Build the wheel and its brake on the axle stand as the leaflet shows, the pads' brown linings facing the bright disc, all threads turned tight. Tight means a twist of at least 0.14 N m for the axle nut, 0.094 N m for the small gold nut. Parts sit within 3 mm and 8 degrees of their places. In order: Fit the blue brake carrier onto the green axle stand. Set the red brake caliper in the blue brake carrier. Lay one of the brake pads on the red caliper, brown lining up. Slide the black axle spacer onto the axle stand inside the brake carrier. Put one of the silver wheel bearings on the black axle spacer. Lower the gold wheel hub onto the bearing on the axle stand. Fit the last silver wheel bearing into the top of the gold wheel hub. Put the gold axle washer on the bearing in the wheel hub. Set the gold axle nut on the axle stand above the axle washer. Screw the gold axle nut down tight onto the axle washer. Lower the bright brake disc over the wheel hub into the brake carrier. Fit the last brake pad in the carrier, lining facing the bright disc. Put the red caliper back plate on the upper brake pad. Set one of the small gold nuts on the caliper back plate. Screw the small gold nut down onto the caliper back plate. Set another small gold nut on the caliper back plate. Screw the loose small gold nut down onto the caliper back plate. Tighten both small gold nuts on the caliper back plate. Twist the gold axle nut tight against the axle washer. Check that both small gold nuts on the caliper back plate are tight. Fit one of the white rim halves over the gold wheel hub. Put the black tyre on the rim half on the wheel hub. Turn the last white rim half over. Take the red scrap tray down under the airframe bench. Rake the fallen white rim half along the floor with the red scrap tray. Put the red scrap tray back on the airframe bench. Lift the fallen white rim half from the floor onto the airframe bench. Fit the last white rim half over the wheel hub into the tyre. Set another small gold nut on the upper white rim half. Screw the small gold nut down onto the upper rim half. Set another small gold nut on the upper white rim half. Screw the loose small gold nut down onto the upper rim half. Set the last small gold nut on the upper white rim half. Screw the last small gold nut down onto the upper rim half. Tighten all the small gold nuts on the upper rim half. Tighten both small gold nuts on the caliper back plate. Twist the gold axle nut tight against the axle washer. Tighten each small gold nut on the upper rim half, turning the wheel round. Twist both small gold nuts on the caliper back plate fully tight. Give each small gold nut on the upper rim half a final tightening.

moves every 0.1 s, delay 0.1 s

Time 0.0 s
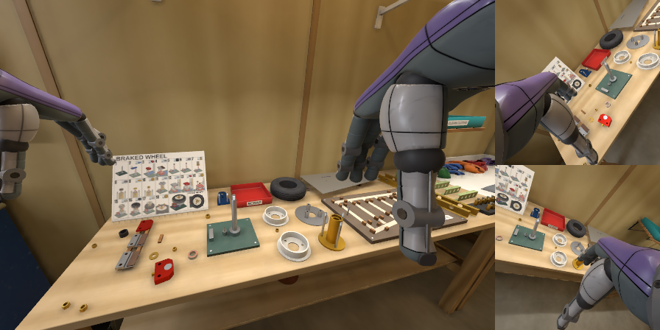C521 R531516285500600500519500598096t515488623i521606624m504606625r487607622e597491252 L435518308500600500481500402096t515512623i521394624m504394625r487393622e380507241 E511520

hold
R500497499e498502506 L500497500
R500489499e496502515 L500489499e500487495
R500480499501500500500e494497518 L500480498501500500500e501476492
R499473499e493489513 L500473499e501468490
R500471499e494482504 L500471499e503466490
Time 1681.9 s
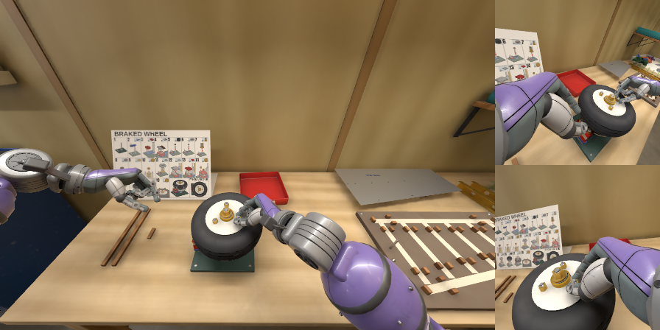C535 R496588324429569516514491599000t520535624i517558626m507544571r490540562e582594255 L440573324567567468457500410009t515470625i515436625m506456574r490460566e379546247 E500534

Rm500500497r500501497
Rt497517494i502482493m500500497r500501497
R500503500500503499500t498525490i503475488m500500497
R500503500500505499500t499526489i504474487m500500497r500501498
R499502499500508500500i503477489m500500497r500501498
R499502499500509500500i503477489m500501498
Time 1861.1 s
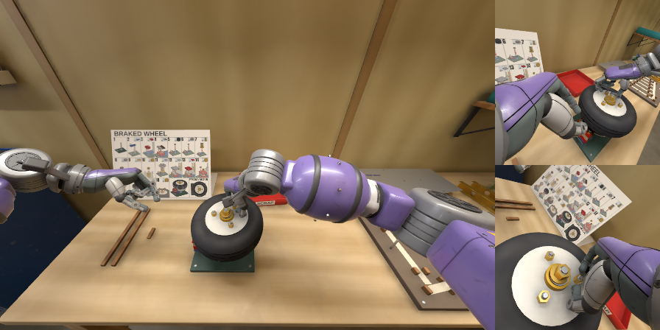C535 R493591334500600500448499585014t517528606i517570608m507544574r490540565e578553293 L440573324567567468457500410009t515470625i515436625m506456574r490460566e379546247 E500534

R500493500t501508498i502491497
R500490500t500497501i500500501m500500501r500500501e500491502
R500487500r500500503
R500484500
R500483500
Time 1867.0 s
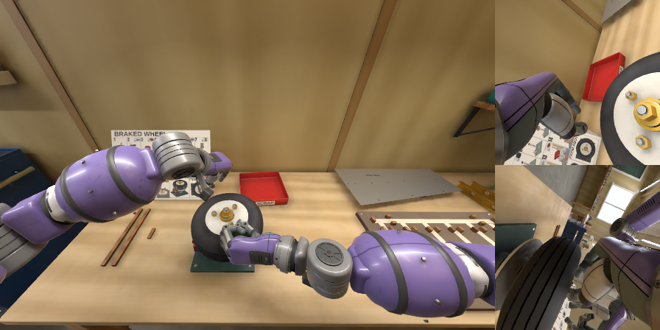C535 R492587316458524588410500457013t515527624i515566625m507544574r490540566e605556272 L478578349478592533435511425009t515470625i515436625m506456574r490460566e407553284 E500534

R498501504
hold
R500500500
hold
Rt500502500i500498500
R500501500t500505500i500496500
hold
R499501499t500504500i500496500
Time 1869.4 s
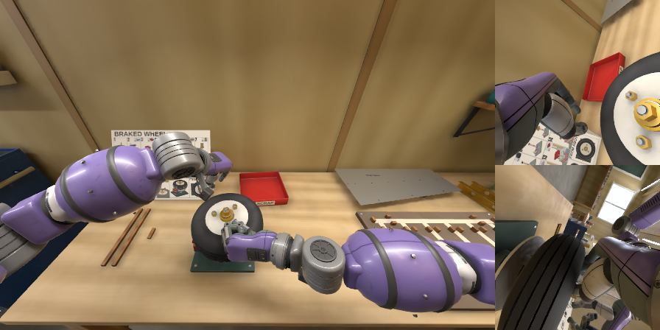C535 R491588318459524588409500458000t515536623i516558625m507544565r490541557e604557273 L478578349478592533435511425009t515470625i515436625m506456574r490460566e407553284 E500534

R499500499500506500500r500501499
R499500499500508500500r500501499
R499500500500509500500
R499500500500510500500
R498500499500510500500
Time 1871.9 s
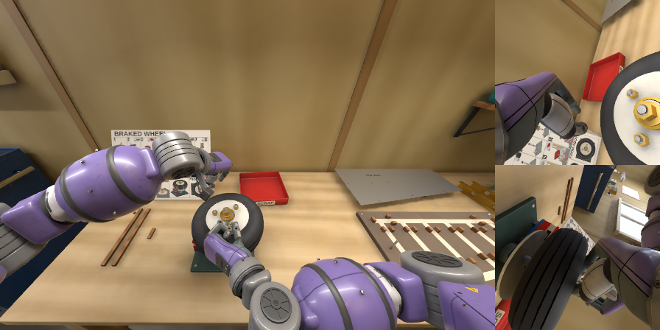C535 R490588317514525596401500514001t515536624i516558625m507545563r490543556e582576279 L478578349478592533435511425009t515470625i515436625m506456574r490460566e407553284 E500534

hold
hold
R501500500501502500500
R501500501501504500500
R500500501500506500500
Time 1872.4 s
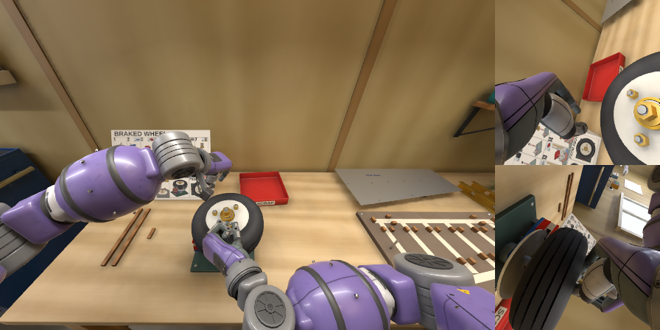C535 R490588317517524596402500518001t515536624i516558625m507545563r490543556e579578279 L478578349478592533435511425009t515470625i515436625m506456574r490460566e407553284 E500534

R500500501500508499500
R500500500500509499500
R500500500500508500500
R501500500500505500500t505529487e491502502
hold
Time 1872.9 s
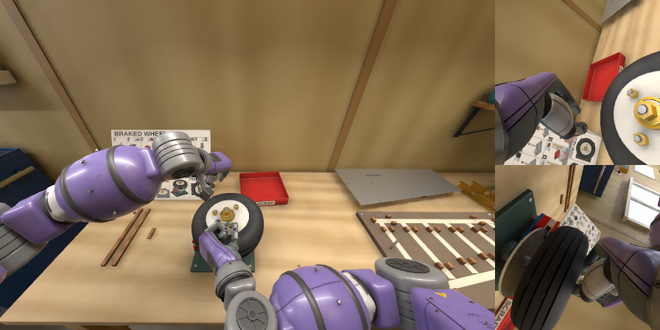C535 R490588317528524593404500529001t515535624i516558625m507545563r490543556e573582279 L478578349478592533435511425009t515470625i515436625m506456574r490460566e407553284 E500534

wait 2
Rt506534483i507468483
Rt506535482i507467482
R501500501500502500500
R501500502500504500500
R501500502500504500500
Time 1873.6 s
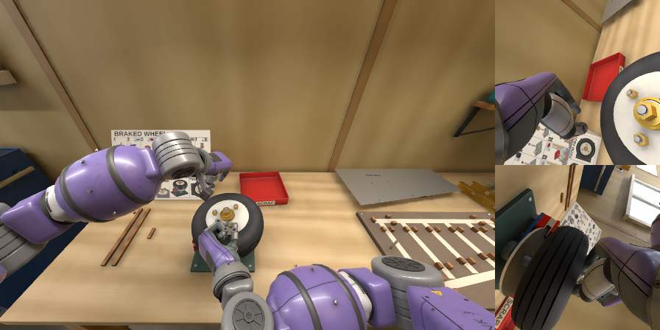C535 R490588317530524592405500531001t515535624i516557625m507545562r490543556e571581279 L478578349478592533435511425009t515470625i515436625m506456574r490460566e407553284 E500534

R501500501500504500500
hold
Rt503529484i506470482m499500500
Rt503525488i505478488
Rt502521491i503483491m500500501r500500501
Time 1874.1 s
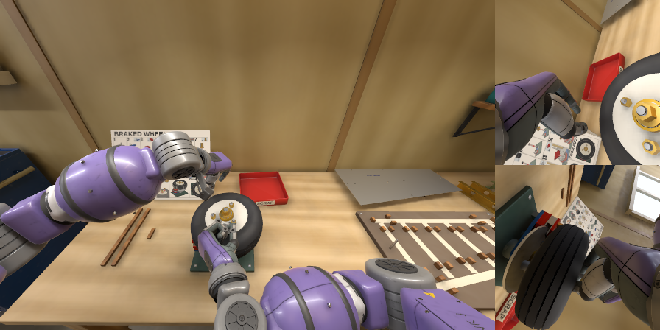C535 R490588317535524591407500536000t516541622i517549623m507545563r490543556e568583279 L478578349477592533435511425009t515470625i515436625m506456574r490460566e407553284 E500534

Rt500503500i500501501m499498511r500498509
R498500500t500496502i499506503m499498511r500497510
R498500498i499502502
R498499496i500498501m500501503r500500503
R498499494t500510497i501491496m500501500r500501500
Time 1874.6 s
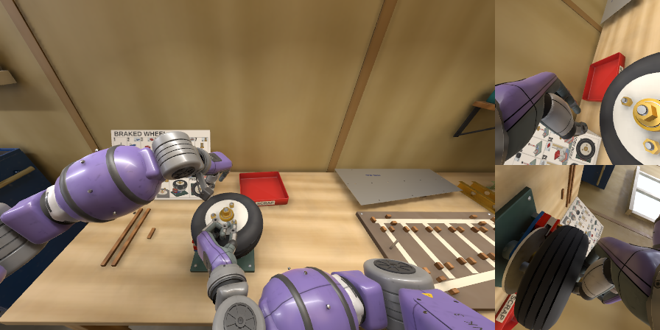C535 R490588316535524591407500536000t516538624i517554626m506543574r490540566e568583279 L478578349478592533435511425009t515470625i515436625m506456574r490460566e407553284 E500534

Rt502525490i504478488m500500497r500500497
R499500498t504535482i507469480r500500497
Rt505534481i507469480m500500497r500500497
Rt505530483i506471482m500500497r500500497
Rt505521489i505479488m500500497r500500497
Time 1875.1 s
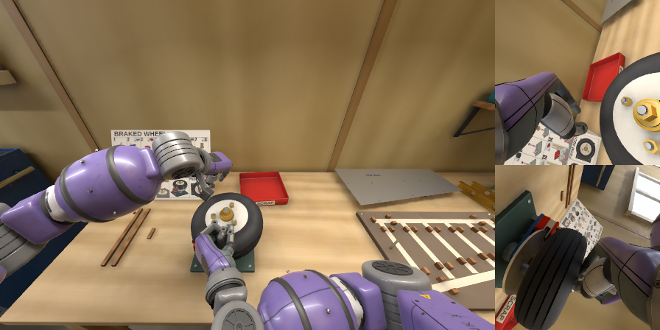C535 R489588315534524591406500535000t513543623i517550624m506544570r490540562e567584278 L478578349478592533435511425009t515470625i515436625m506456574r490460566e407553284 E500534

R501500499500497500500t505517491i504482491
R504500498500491500500t503505497i502495497m500500502r500500502
R507499498500485500500t502490500i500511501m500499504r500500505
R508499497500483500500t501483501i499518502r500500505
R507499497500483500500m500500504
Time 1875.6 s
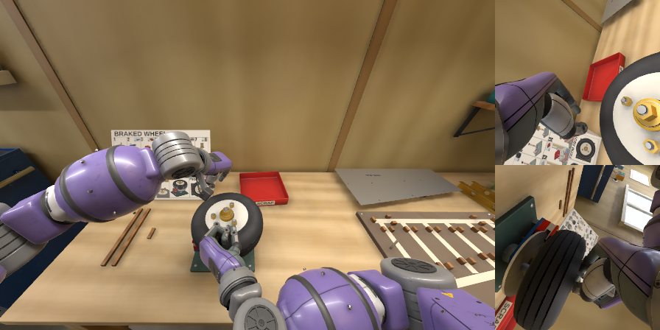C535 R491587314521524595402500521000t514538622i517556624m506543571r490540564e575581278 L478578349478592533435511425009t515470625i515436625m506456574r490460566e407553284 E500534

R507500498500483500500t500491501m500500502
R507500500500482500500t500498501m500501502r500500501e538472496
R507500501500482500500i499501500
R507500502500483500500t500501500
R506500503500483500500t500502500i499500500
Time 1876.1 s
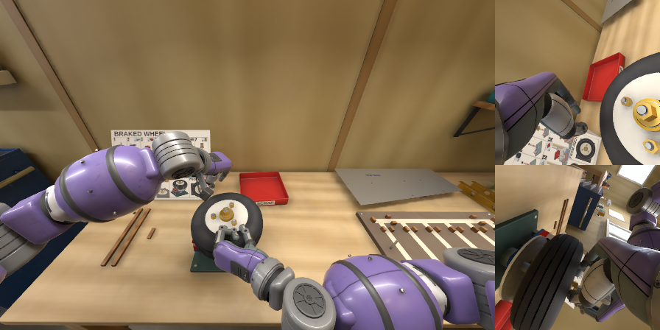C535 R493587314490524597401500490015t514526624i516569626m506543574r490540566e594568276 L478578349478592533435511425009t515470625i515436625m506456574r490460566e407553284 E500534

R506500504500483500500
R506501504499483500500
R505501504499486500500
R503500502
R500500500500498500500
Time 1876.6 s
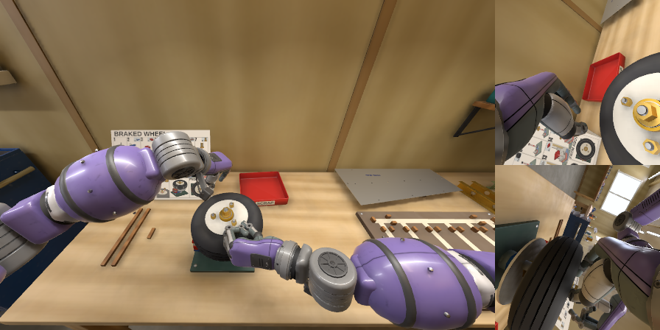C535 R495588315465525590407500464014t514528624i515569626m506544575r490540566e606558271 L478578349478592533435511425009t515470625i515436625m506456574r490460566e407553284 E500534

hold
hold
R498500505
R496501509
R495501510
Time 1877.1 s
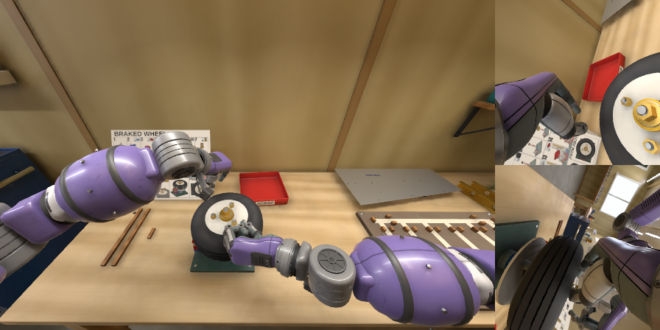C535 R494588316465524590407500463014t514528624i515569626m506544575r490540566e606558271 L478578349478592533435511425009t515470625i515436625m506456574r490460566e407553284 E500534

R496501508
hold
Rt501501501
hold
R500501501
hold
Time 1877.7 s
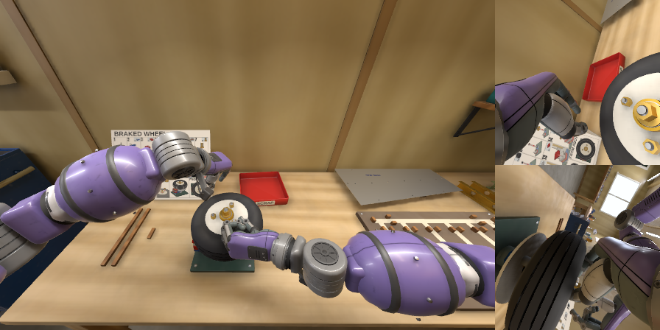C535 R493588319465524590407500463013t515528625i515569626m506544575r490540566e604558273 L478578349478592533435511425009t515470625i515436625m506456574r490460566e407553284 E500534

R500500500
hold
Rt500503500i500497500
Rt500505500i500495500
Rt500505500i500495500
Rt499505500i500495500
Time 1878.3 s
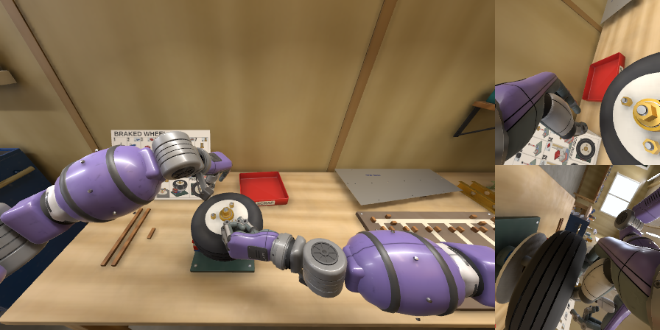C535 R493588319465525590407500463009t515531625i515566626m506544575r490540566e604558273 L478578349478592533435511425009t515470625i515436625m506456574r490460566e407553284 E500534

Rt500505500i501495500
Rt500500499i501495500
Ri501495500
Rt500503499i500498499
Rt500509498i500494498m500500499r500500499
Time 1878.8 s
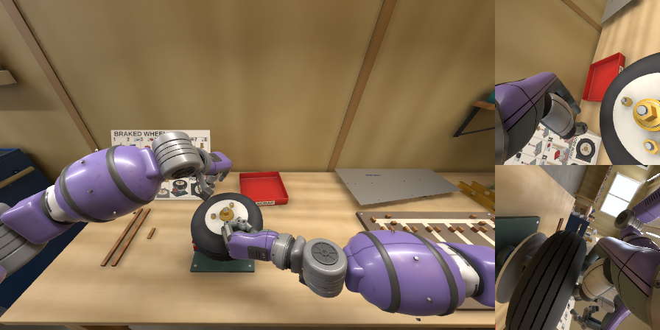C535 R493588319465524590407500463003t515533624i516559627m506544575r490540566e604558273 L478578349478592533435511425009t515470625i515436625m506456574r490460566e407553284 E500534

Rt501515496i501489496m500500497r500500497
Rt501517495i502485495
Rm500500497r500500497
Ri503485494m500500497r500500497
Rt502515495m500500497r500500497
Rm500500497r500500497
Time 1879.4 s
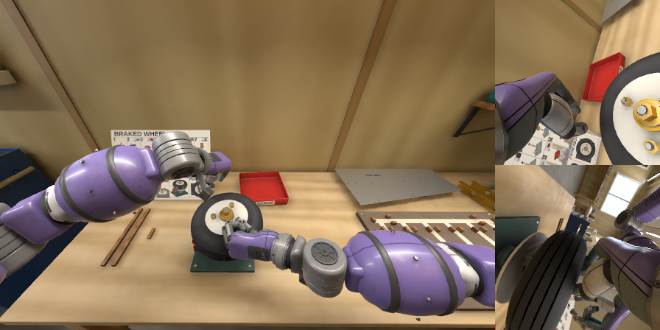C535 R493588319465525590407500463000t515536624i516558626m506544571r490540562e604558273 L478578349478592533435511425009t515470625i515436625m506456574r490460566e407553284 E500534

hold
Rt501515495i502485495m500500497r500501497
hold
Rm500500497r500501498
hold
Rm500500497r500501499
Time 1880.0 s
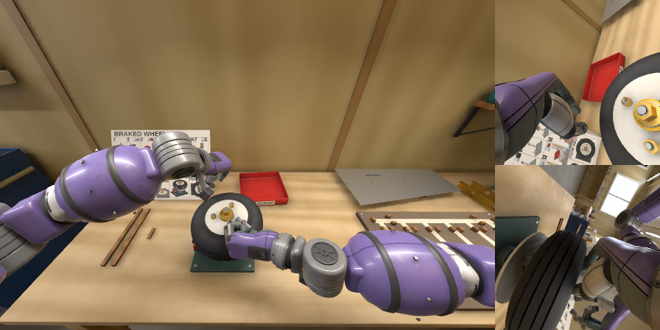C535 R493588319465524590407500463001t515536625i517558626m506544565r490542557e604558273 L478578349478592533435511425009t515470625i515436625m506456574r490460566e407553284 E500534

hold
R500500500500499500500
R501500501500498500500
R501500501500496500500
R503500502500493500500
R504500504500490500500
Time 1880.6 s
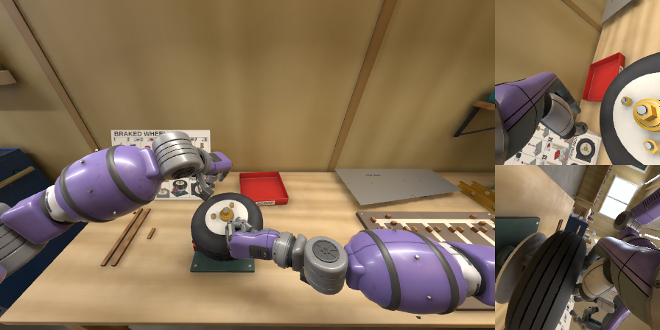C535 R493588319462524589408500461000t515536624i517559626m506544563r490542556e605557272 L478578349478592533435511425009t515470625i515436625m506456574r490460566e407553284 E500534

R506500506500486500500
R507500507500483500500
R508501509500481500500
R508501511500479500500
R507501512500478500500e493504507
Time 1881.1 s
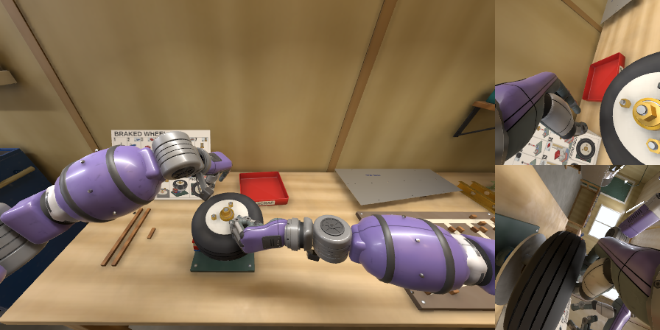C535 R495588321440524576421500438000t515538624i516560626m506544563r490542556e607555270 L478578349478592533435511425009t515470625i515436625m506456574r490460566e407553284 E500534

R506501513500477500500i502484494m500501500r500501499
R505501512500477500500
R503501513500477500500
R502500512500479500500
R498501511500482500500i501490496
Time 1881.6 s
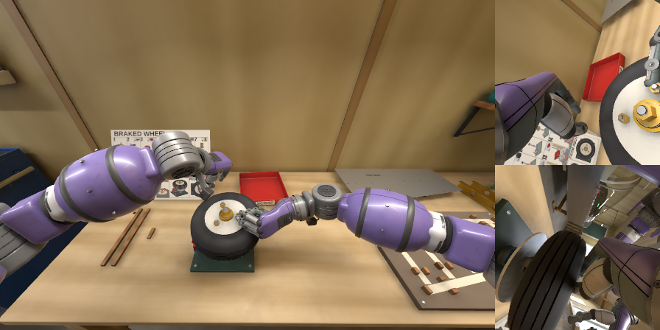C535 R498588325415524546452499412000t516541623i517553624m507545563r490543555e601556277 L478577349477592533435511425009t515470625i515436625m506456574r490460566e407553284 E500534

R495501508500484499500t501507498i500496498r500500501
R495500506500487499500t501504499i500499499m500499502r500499502
R494500505500491500500m500499503r500499503
R494500503501495500500m500499503r500499503
R494500502501497500500m500500503r500499503
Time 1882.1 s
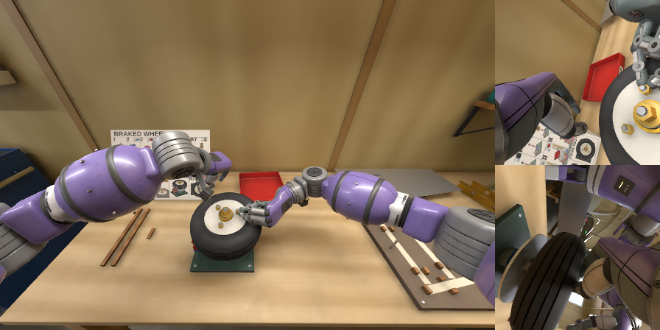C535 R498588328406524523476499403000t515541623i517552624m506544565r490542557e590556286 L478578349477592533435511425009t515470625i515436625m506456574r490460566e407553284 E500534

R494500501500499500500
hold
hold
R500500499t500502500i500498500m500500501r500500501
R506499498t500496501i499504501m500499503r500499503
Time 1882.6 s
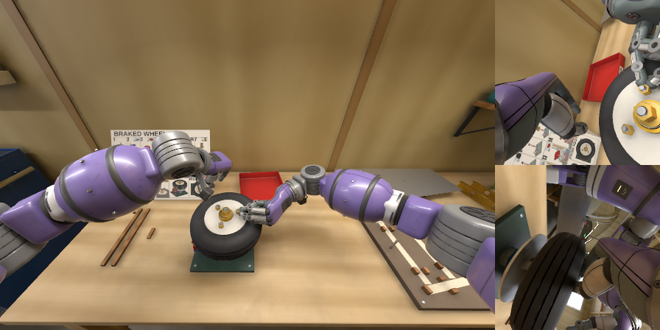C535 R499588329405524520479500402000t515541623i517553624m507544568r490541560e589556286 L478577349477592533435511425009t515470625i515436625m506456574r490460566e407553284 E500534

R511498497t500490501i499510501m500499504r500499505
R513497497t500488501i498512501m500499504r500499505
R509498498i499508501m500500502
Rm500500502
R500500500i500501500
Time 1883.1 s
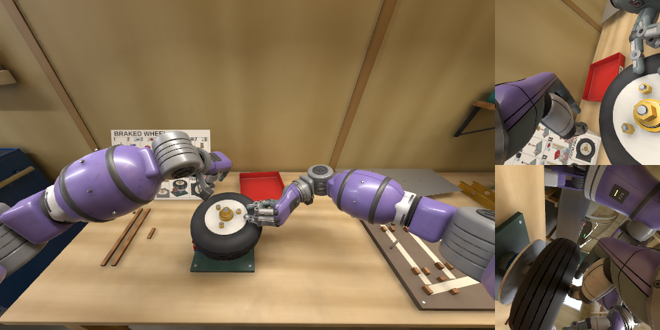C535 R503587327405524521479500402009t515530624i515564625m507543573r490540566e593555284 L478578349478592533435511425009t515470625i515436625m506456574r490460566e407553284 E500534

hold
R500500499500501500500
R500499493500507500500
R499498486500515500500
R499497482500519500500
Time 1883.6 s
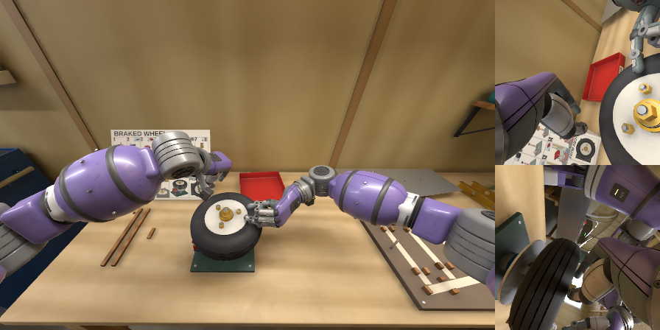C535 R503587326406524524475500403011t515528625i515565625m507543574r490540566e595555282 L478578349478592533435511425009t515470625i515436625m506456574r490460566e407553284 E500534

R498497481500520500500
R495498482500520500500
R493499483501519501500
R491500484501519501500
R489500485500519500500
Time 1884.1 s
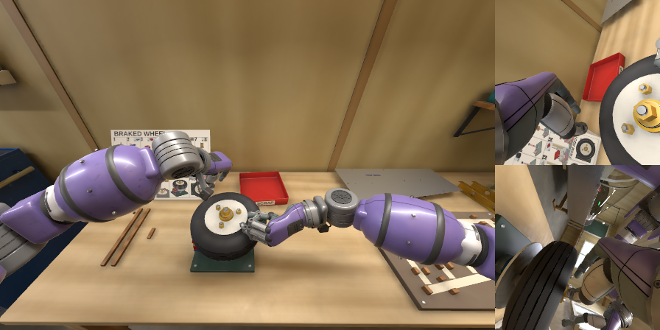C535 R502586319420524555443500418011t515528625i515565625m507543574r490540566e609555268 L478578349478592533435511425009t515470625i515436625m506456574r490460566e407553284 E500534

R488500486500519500500
R486499487500520500500
R485499488500520500500
R484499490500520501500e488498517
R484500493500520500500e482508518
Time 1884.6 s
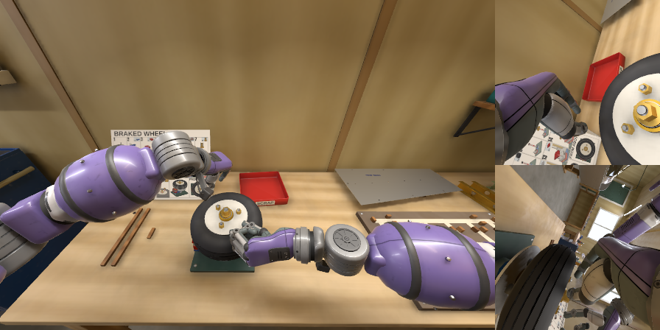C535 R496585312444524579418500442011t515528625i515565625m507543574r490540566e611552268 L478578349478592533435511425009t515470625i515436625m506456574r490460566e407553284 E500534

R482501494500520500500e475516521
R482502497500520500500
R482502501500519500500
R485504506500515500500
R489505511500510500500
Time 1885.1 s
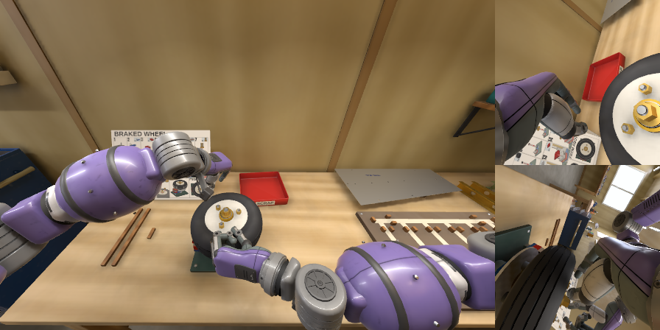C535 R488586310474524593404499473011t515528625i515565625m507543574r490540566e597561278 L478578349477592533435511425009t515470625i515436625m506456574r490460566e407553284 E500534

R495503509500505500500
hold
hold
hold
R499501504
R498502508
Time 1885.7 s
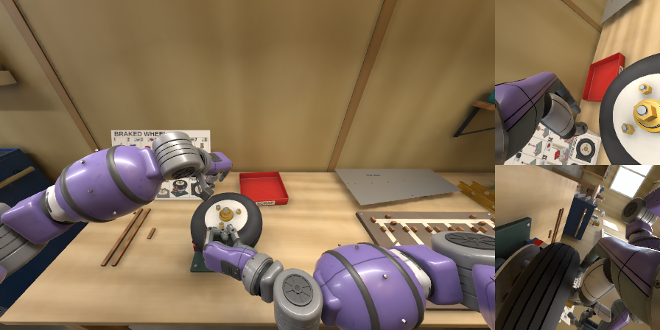C535 R485588314483524595402499482011t515528625i515565625m507543574r490540566e591565281 L478578349478592533435511425009t515470625i515436625m506456574r490460566e407553284 E500534

R498502509
R499501508
hold
hold
hold
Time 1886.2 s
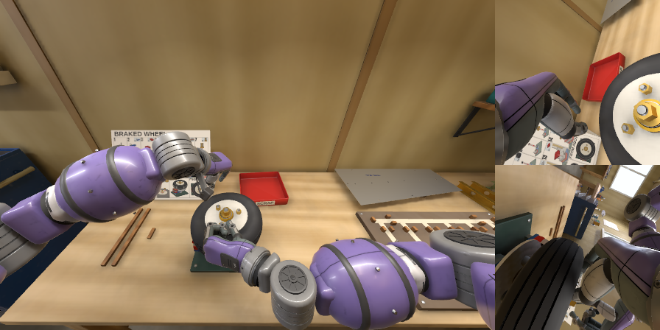C535 R485588317483524595402499482011t515528625i515565625m507543574r490540566e590564281 L478578349478592533435511425009t515470625i515436625m506456574r490460566e407553284 E500534

Rt500506500i500495500
hold
Rt500506500i500495500
Rt500505500i501494500
Rt500505500i500498500
Rt501504498i501496498r500500499
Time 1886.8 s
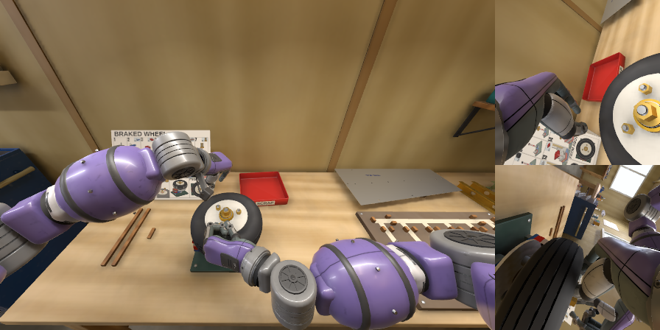C535 R485588317483524595402499482002t515534625i515560626m507543574r490540566e591564281 L478578349478592533435511425009t515470625i515436625m506456574r490460566e407553284 E500534

Rt501509496i502490496m500500498r500500497
Rt501514495i502485495m500500497
Rm500500497r500500497
Rm500500497r500500497
Rm500500497r500500497
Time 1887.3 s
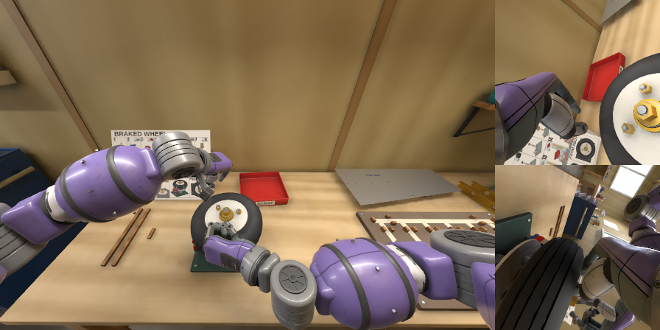C535 R485588317483524595402499482000t515536624i516558626m507543571r490540563e591564281 L478578349478592533435511425009t515470625i515436625m506456574r490460566e407553284 E500534

Rm500500497r500500497
hold
Rm500500497r500501497
hold
Rm500500497r500501498
hold
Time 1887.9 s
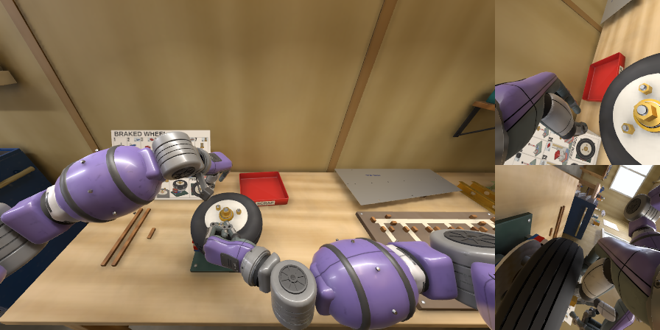C535 R485588317483524595402499482000t515536624i516558626m507544566r490541557e591564281 L478578349478592533435511425009t515470625i515436625m506456574r490460566e407553284 E500534

Rm500501498r500501499
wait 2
R500500500500501499500t503521492i504479491r500501500
R500500500500502499500t504528487i506472486
R500501500500503500500t504529486i506471485
R500501500500504500500t503530486i505470485m500500499
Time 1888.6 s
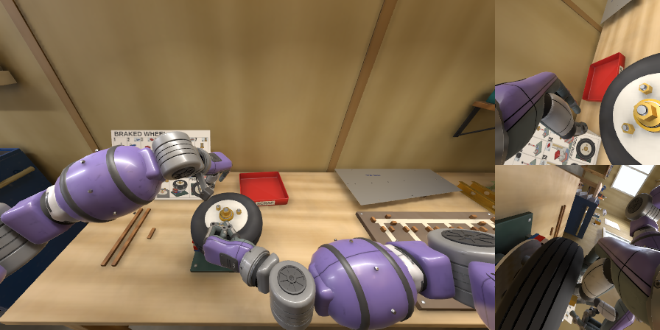C535 R485588317485525596401500484000t515536624i516558625m507545564r490543556e590564282 L478578349478592533435511425009t515470625i515436625m506456574r490460566e407553284 E500534

R501500499500505500500
R501500499500506500500
R501500500500507500500
R501500500500507500500e489507503
R501501499500508500500r500500499
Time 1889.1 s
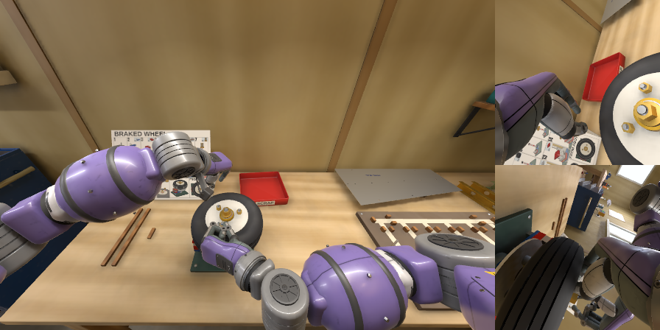C535 R485588317494525597400500494000t515540623i517555625m507545563r490543556e587568282 L478578349478592533435511425009t515470625i515436625m506456574r490460566e407553284 E500534

R501501499500508500500
R501500500500507500500t504527487
R502501505501507499500t503523489
R501501504501506499500t503523489
R502501504500505500500
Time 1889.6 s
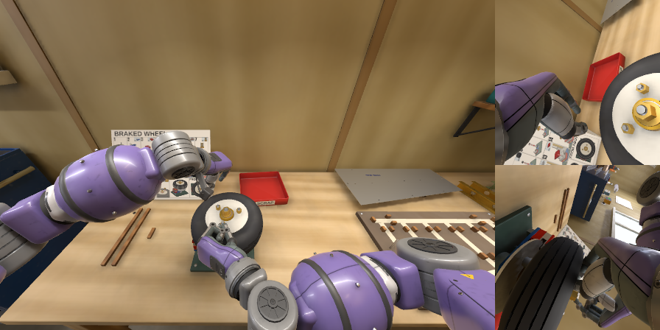C535 R486588316505524597400500506000t515544622i517554625m507545563r490543555e581572283 L478578349478592533435511425009t515470625i515436625m506456574r490460566e407553284 E500534

R500500501500500500500i505473486
hold
hold
hold
hold
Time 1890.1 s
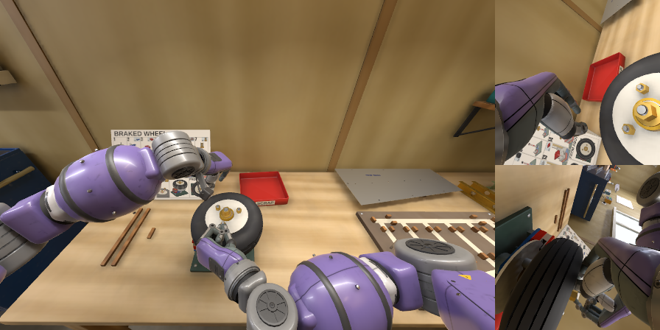C535 R486588315505525597400500505000t515544622i517553625m507545563r490543555e580572283 L478578349478592533435511425009t515470625i515436625m506456574r490460566e407553284 E500534

R501499499t504521489i505475486r500500501
R500499495t502510495i502486493m500499504r500499504
R500499495t501494501i500502499m500499505r500497507
R500499496t500486502i498511501m499499509r500499506
Rt500485502i498513501r500499506
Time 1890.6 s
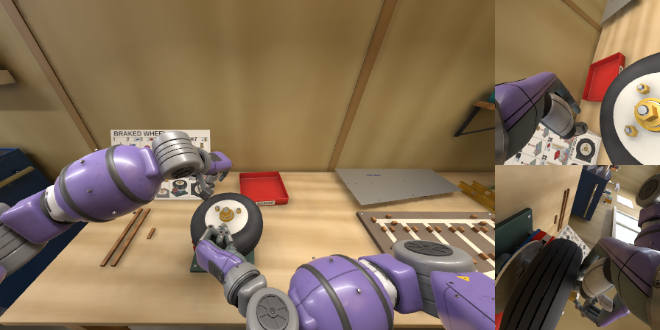C535 R486587314506525597400500506000t516541622i517554624m507544567r490541561e580573282 L478578349478592533435511425009t515470625i515436625m506456574r490460566e407553284 E500534

Rt500490501i499509501m500500505
Ri500503500m500500502r500499503
Ri500501500m500500502
R499500500500503500500
R498500500501506500500
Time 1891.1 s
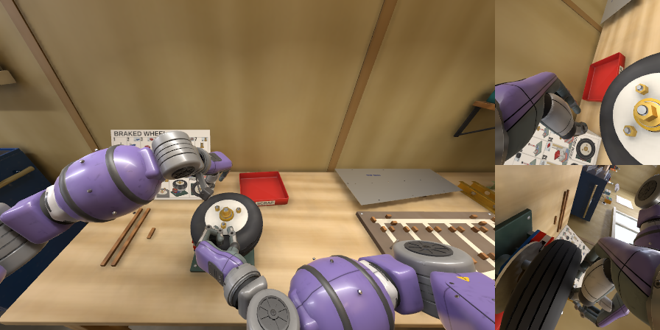C535 R486587313506524597400500506010t515529624i515565625m506543574r490540566e580573282 L478578349478592533435511425009t515470625i515436625m506456574r490460566e407553284 E500534

R497500499
hold
R500500500
hold
R500500501
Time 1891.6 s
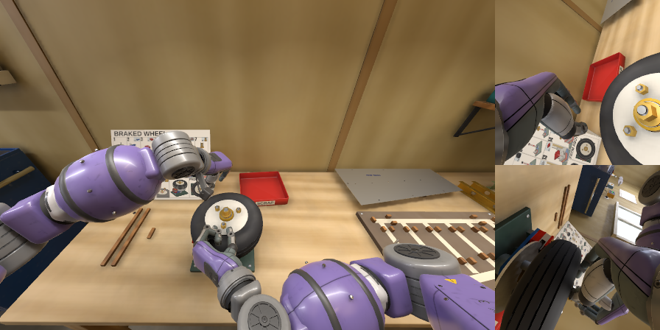C535 R485587313510524597401500511011t516529624i515565625m506543575r490540566e576576282 L478578349478592533435511425009t515470625i515436625m506456574r490460566e407553284 E500534

R500501504
R501501508
R502501509
R501501508
hold
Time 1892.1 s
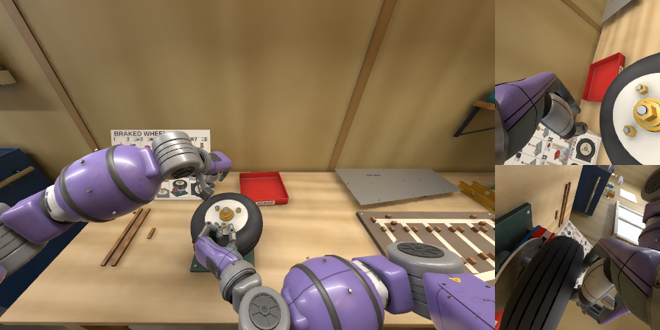C535 R486588316510524597401500511011t516529624i515565625m506543575r490540566e577575282 L478578349478592533435511425009t515470625i515436625m506456574r490460566e407553284 E500534

R500501502
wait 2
Rt500501500i500498500
Rt500503500i500496500
hold
Rt500503500i500496500
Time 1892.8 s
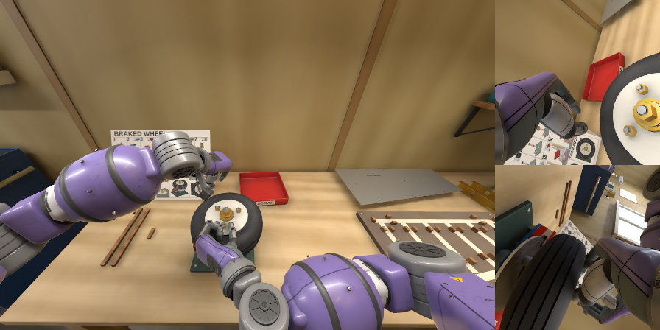C535 R486588317510524597401500511009t515530624i515564625m506543575r490540566e578574282 L478578349478592533435511425009t515470625i515436625m506456574r490460566e407553284 E500534

Rt500503500i501496500
Ri501496500
Rt500503500i501495500
Ri499500500
Rt500501500i500497499
